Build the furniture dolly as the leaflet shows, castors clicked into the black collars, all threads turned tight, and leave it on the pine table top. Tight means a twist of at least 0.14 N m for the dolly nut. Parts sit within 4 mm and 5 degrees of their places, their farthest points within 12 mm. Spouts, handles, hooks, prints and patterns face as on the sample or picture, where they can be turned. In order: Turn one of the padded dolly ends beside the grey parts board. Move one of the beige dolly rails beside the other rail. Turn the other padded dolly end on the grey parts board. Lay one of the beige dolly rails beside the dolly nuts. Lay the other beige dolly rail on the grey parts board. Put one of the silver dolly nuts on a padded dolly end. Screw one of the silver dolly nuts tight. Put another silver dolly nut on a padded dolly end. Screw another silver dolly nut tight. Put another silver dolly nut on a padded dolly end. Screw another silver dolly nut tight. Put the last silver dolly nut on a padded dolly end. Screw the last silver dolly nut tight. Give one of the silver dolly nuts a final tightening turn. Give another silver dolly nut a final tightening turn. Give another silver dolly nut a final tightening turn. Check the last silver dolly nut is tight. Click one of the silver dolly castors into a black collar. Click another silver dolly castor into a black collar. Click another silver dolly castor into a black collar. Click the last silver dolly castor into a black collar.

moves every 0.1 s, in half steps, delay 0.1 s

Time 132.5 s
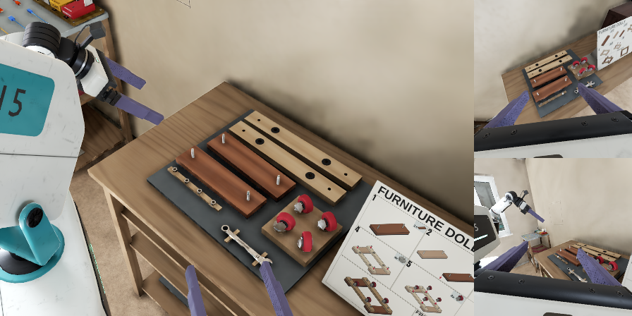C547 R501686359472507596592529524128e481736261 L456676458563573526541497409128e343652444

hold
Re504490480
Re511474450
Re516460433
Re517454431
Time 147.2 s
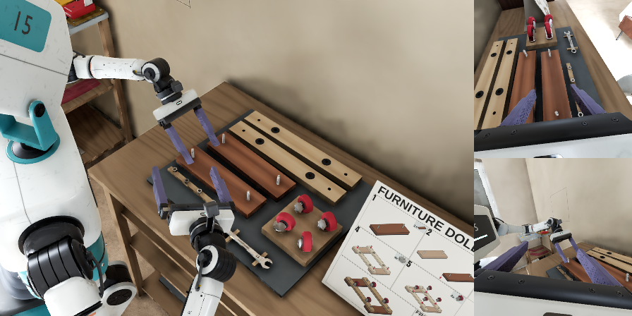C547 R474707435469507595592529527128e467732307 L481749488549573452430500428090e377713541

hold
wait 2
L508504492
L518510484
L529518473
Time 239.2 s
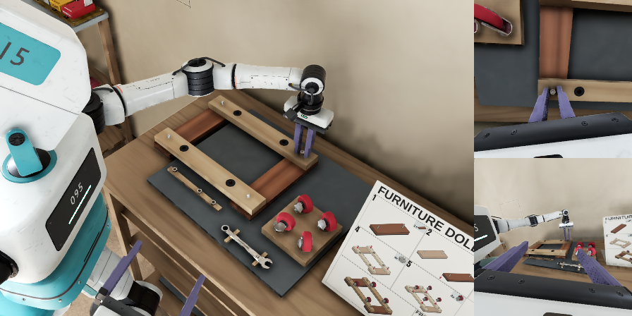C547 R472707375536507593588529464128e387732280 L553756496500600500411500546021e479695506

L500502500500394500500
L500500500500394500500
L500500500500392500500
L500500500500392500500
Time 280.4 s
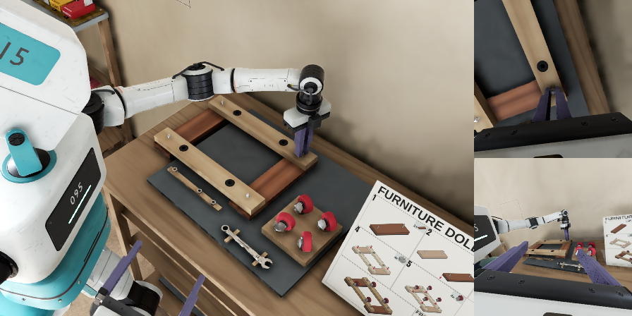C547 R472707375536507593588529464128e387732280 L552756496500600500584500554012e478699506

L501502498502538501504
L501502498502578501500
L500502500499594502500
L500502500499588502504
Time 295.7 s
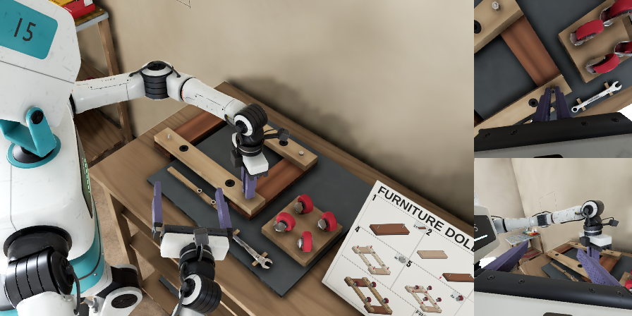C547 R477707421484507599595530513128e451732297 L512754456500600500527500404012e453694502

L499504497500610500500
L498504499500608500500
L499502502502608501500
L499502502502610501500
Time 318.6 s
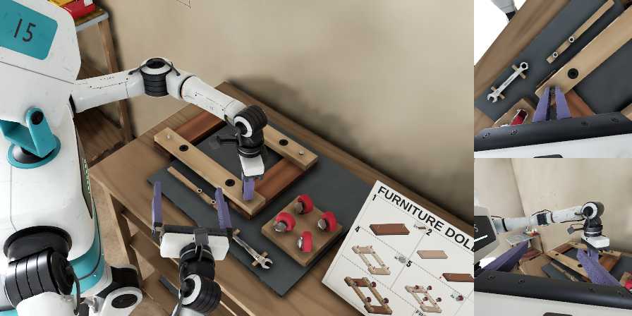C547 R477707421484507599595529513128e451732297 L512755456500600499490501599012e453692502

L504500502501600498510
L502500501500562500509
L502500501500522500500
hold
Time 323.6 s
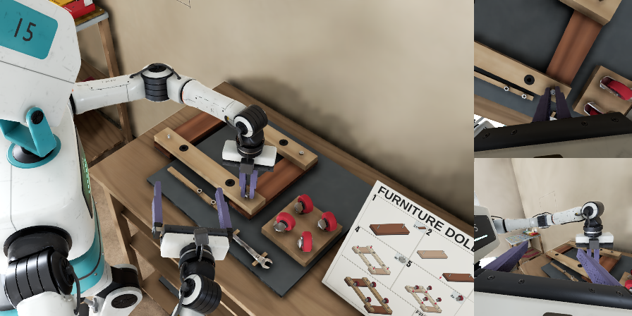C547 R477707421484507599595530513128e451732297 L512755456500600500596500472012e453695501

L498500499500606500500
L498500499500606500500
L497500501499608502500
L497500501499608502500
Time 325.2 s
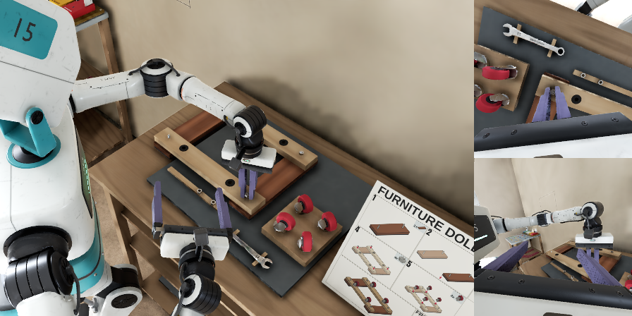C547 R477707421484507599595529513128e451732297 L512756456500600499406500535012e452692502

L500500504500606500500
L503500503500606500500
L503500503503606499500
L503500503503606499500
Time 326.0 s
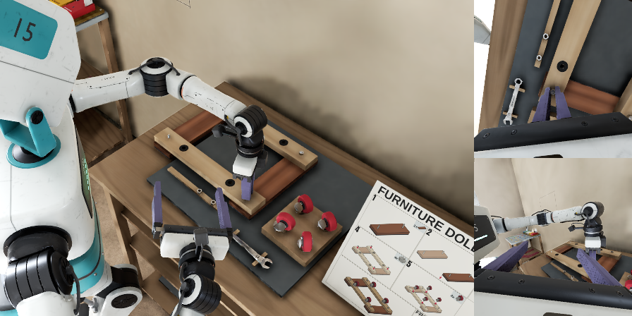C547 R477707421484507599595529513128e451732297 L512756456500600500536501593012e453692502

L502500501
L502500501500500500500
hold
L500500500500492500500
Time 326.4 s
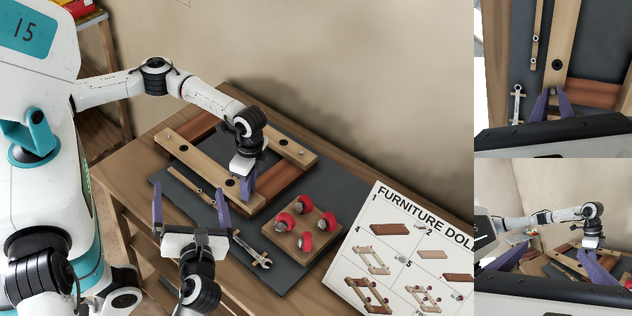C547 R477707421484507599595529513128e451732297 L512756456500600500545500589021e452691502

L500500500500454500500
L500500500500416500500
L500500500500398500500
L500500500499394502500
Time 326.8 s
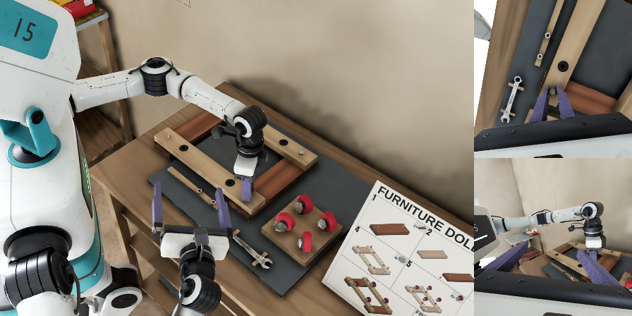C547 R477707421484507599595529513128e451732297 L512756456500600500514500599021e452691502

L500500500499392502500
L500500500500392500500
L500500500500394500500
L500500500500394500500
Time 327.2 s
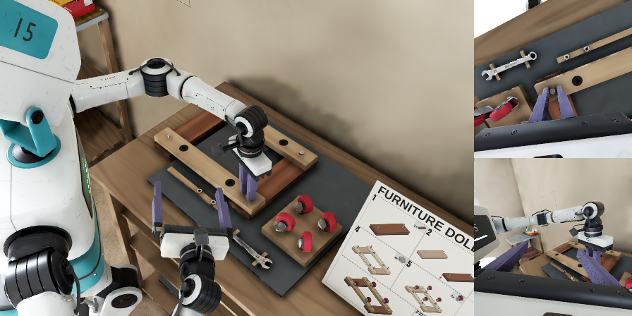C547 R477707421484507599595529513128e451732297 L512756456500600500438500579021e453692502

L500500500500392500500
L500500500500392500500
L500500500500394500500
L500500500500394500500
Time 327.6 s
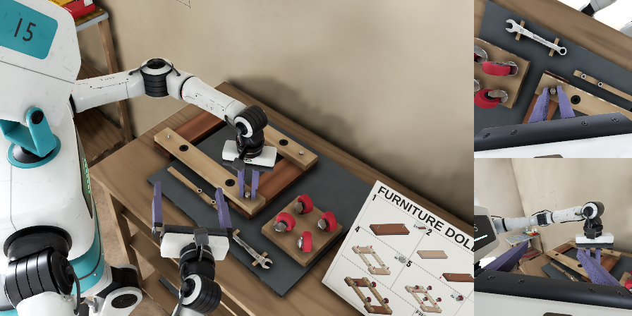C547 R477707421484507599595529513128e451732297 L512756456500600500400500510021e453692502

L500500500500394500500
L500500500500394500500
L500500500500392500500
L500500500500392500500e501512498
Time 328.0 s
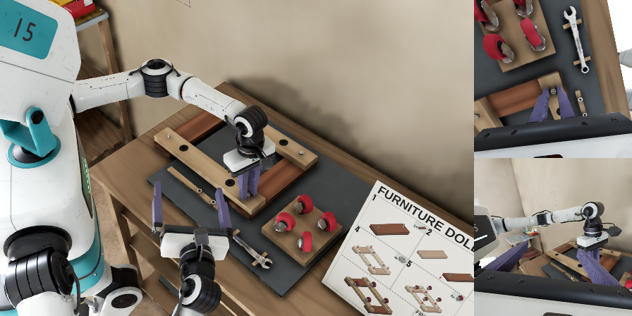C547 R477707421484507599595529513128e451732297 L512756456500600500423500436021e453693502

L500500500500394500500
L500500500500394500500
L498500499500394500500
L500500500500394500500
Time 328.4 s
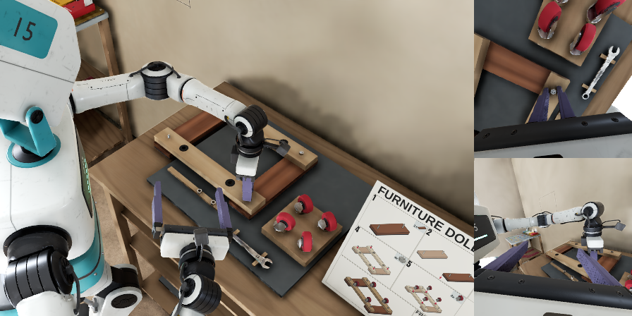C547 R477707421484507599595529513128e450732297 L512756456500600500494500400021e453694502

L500500500500392500500
L500500500502392501500
L500500500502394501500
L500500500500394500500
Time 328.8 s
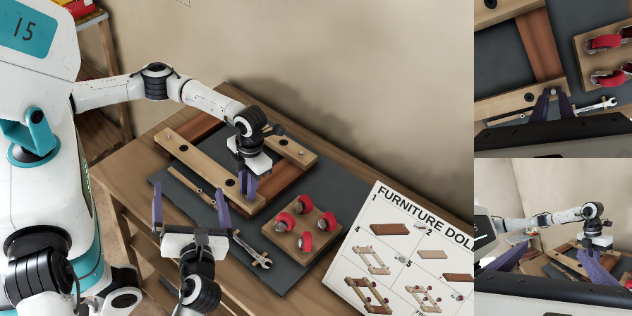C547 R477707421484507599595530513128e451732297 L512756456500600500568500427021e452695502

L500500500500394500500
L500500500500400500500
L501500498500438500500
L500500500500478500500
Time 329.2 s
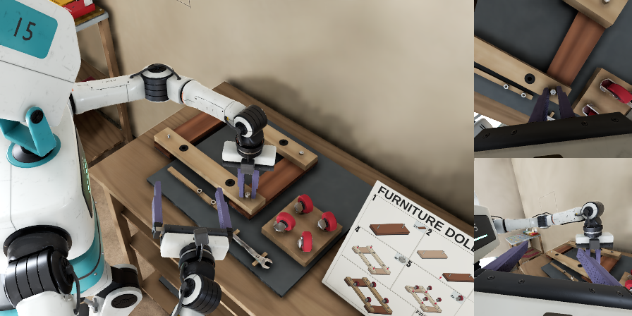C547 R477707421484507599595529513128e451732297 L512756456500600500600500496021e453696501

hold
L500500500500500500495
hold
hold
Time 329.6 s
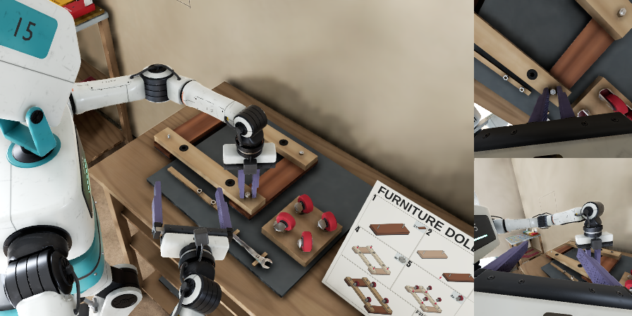C547 R477707421484507599595529513128e451732297 L512756456500600500600500506021e453696501

L500500500500500500495
hold
L500500500500500500496
hold
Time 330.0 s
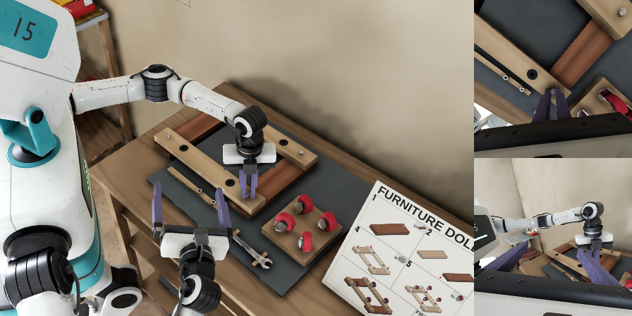C547 R477707421484507599595529513128e451732297 L512756456500600500600500506012e453696501

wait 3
L500500500500546500500
L500500500500590500500
L500500500500606500500
L500500500500606500500
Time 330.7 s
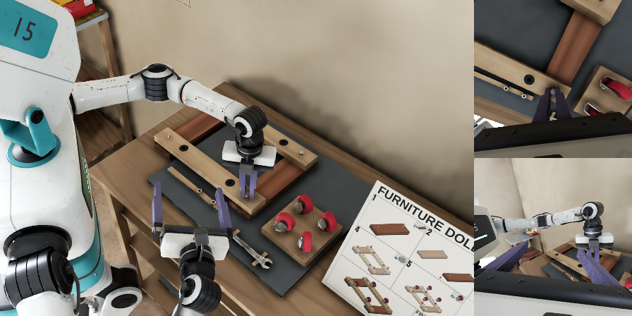C547 R477707421484507599595529513128e451732297 L512756456500600500596500473012e453696501

L500500500500606500500
L499500502500606500500
L499500502499608502500
L499500502501608503500
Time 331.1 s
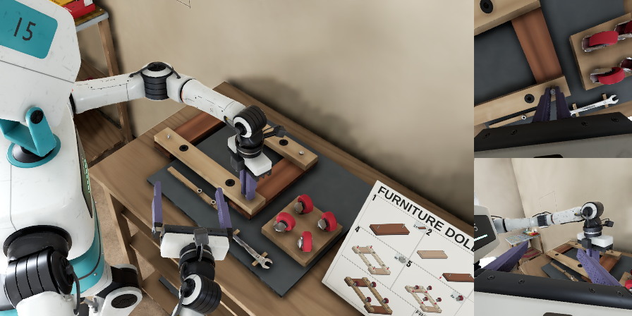C547 R477707421484507599595529513128e451732297 L512756456501600500547499412012e452695502

L499500502502606501500
L499500502500606500500
L499500502500606500500
L499500502500606500500
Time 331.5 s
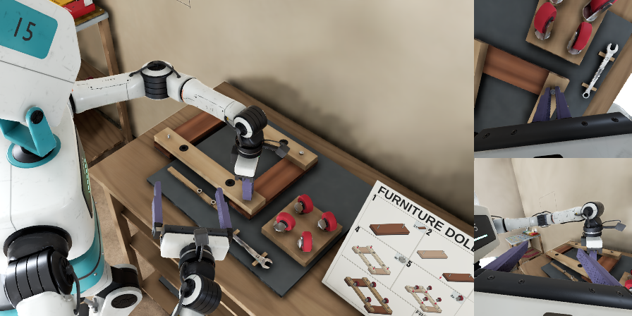C547 R477707421484507599595530513128e451732297 L512756456500600500469500405012e453694502

L499500502500608500500
L499500502502608501500
L499500502502606501500
L498500504501606503500
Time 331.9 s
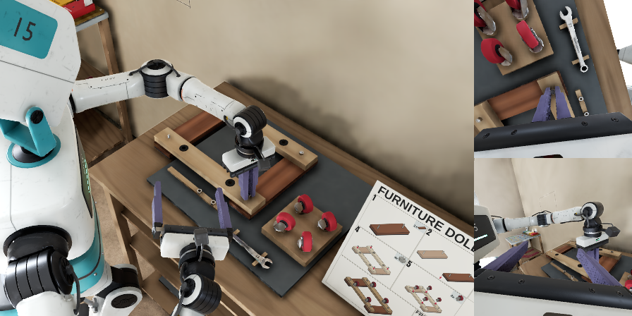C547 R477707421484507599595529513128e451732297 L512756456501600500410501457012e452693502

L498500504499606502500
L501500503500606500500
L501500503502608501500
L501500503502608501500
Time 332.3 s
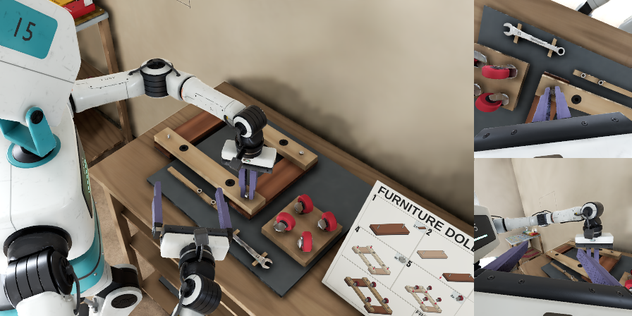C547 R477707421484507599595529513128e451732297 L512756456500600499406501535012e452693502

L501500503500606500500
L501500503500606500500
L501500503500606500500
L501500503501606498500
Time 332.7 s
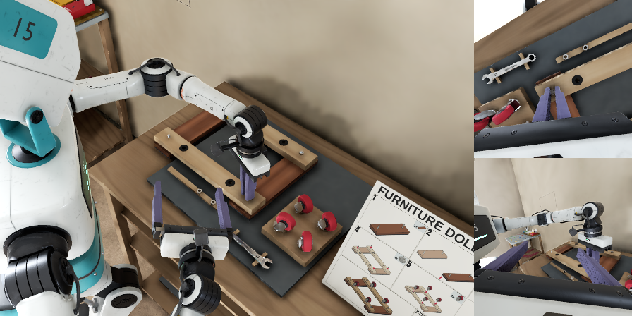C547 R477707421484507599595529513128e451732297 L512756456500600499460501592012e452692502

L501500503501608498500
L501500503502600501510
L502500501502562501509
L502500501500522500500
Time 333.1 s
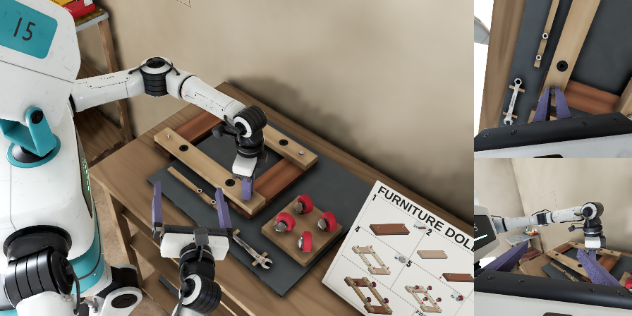C547 R477707421484507599595529513128e451732297 L512756456500600500537500593012e452692502

L500500500
L498500499500492500500
L499500497500454500500
L500500500500414500500
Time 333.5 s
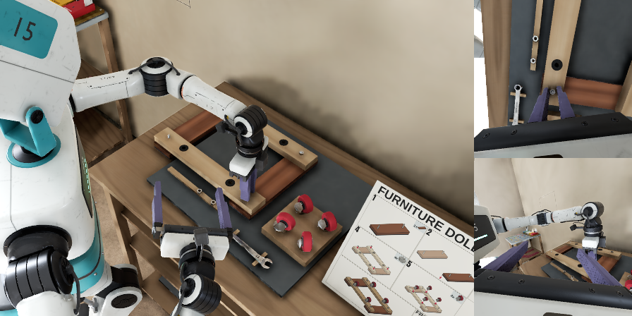C547 R477707421484507599595529513128e451732297 L512756456500600500544500590021e452691502

L500500500500398500500
L500500500500394500500
L500500500500394500500
L500500500500394500500
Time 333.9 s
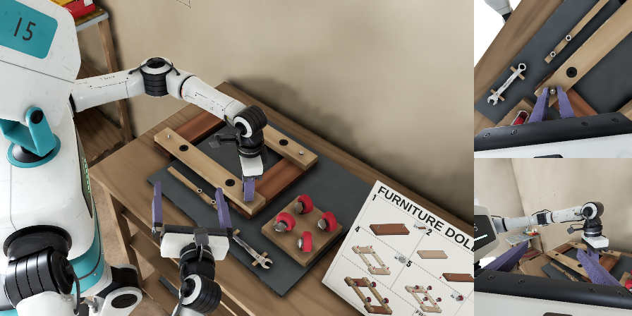C547 R477707421484507599595529513128e451732297 L512756456500600500475500597021e452692502

L500500500500392500500
L501500498500392500500
L501500498500394500500
L500500500500394500500
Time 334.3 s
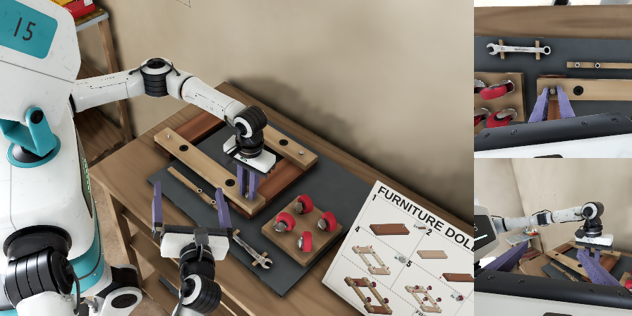C547 R477707421484507599595529513128e451732297 L512756456500600500413500549021e453692502

L500500500500392500500
L500500500498392499500
L500500500498394499500
L499500502500394500500
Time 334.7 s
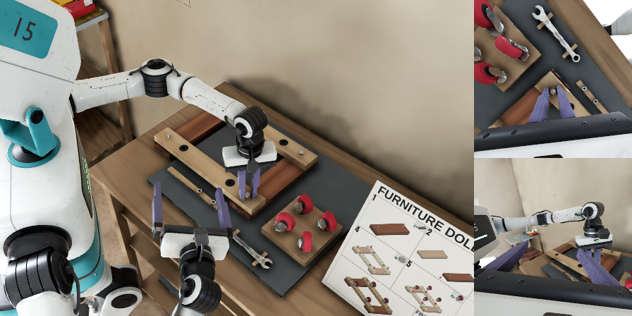C547 R477707421484507599595529513128e451732297 L512756456500600500404500471021e453692502

L500500500500394500500
L500500500500394500500
L500500500500392500500
L500500500500392500500
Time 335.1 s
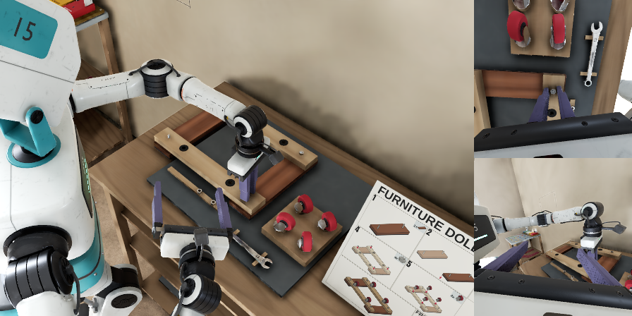C547 R477707421484507599595529513128e451732297 L512756456500600500454500411021e452693502

L500500500500394500500
L500500500500394500500e501510498
L500500500500394500500
L500502500500394500500
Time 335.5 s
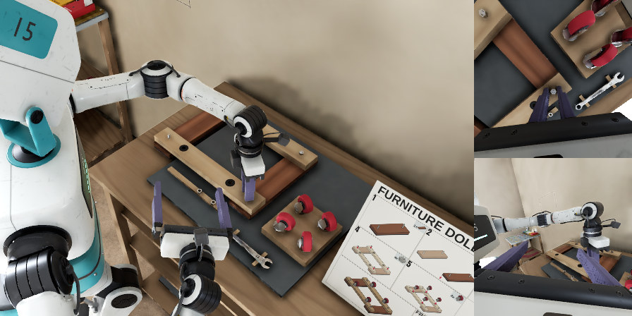C547 R477707421484507599595529513128e451732297 L512756456500600500533500406021e452694502

L500500500500392500500
L500500500500392500500
L500500500500394500500
L500500500499402502500
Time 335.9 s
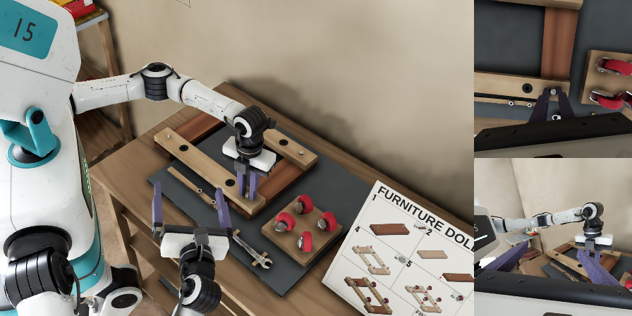C547 R477707421484507599595529513128e451732297 L512756456500600500591500459021e452695502

L498500499499438502500
L498500499500478500500
L500500500
L502500501500500500495
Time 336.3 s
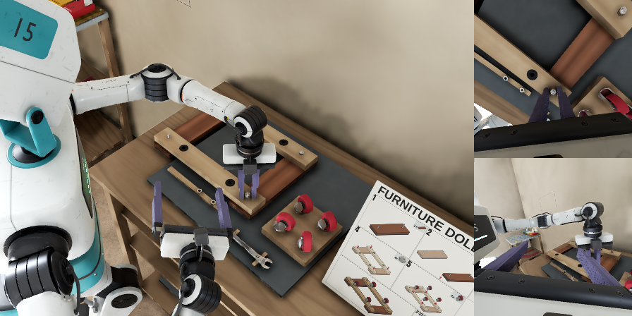C547 R477707421484507599595529513128e451732297 L512756456500600500600500505021e452696502

hold
hold
hold
L500500500500500500495
